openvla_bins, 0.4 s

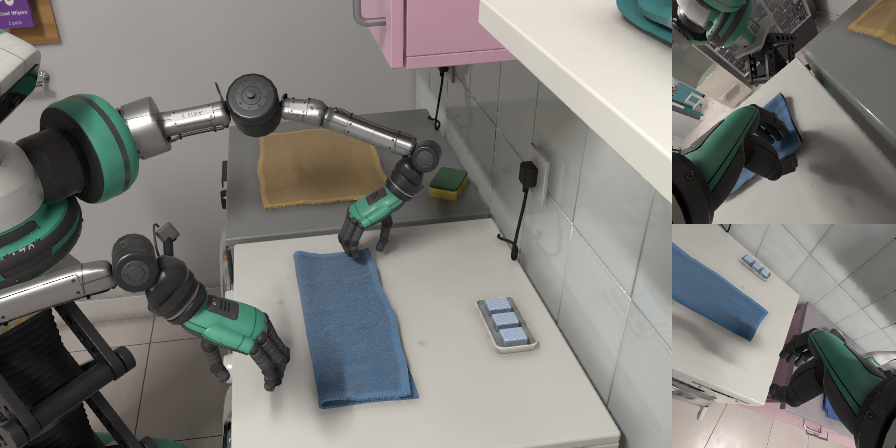R -118 193 917, 5 85 52, 100 -8 3, 44, tips 15 17 124, 21 76 125, 4 76 126, -13 77 122, -28 79 109. L 60 44 1358, 1 85 52, 99 -8 11, 36, tips 15 -21 124, 21 -73 125, 4 -72 126, -12 -73 122, -28 -75 109. Camera 786, -5 -85 -53

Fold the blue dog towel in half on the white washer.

128 128 128 128 128 128 118 128 128 128 128 128 128 128 128 128 128 128 128 128 128 128 128 137 133 128 128 128 96 128 128 128 128 128 128 128 128 128 128 128 128 128 128 128
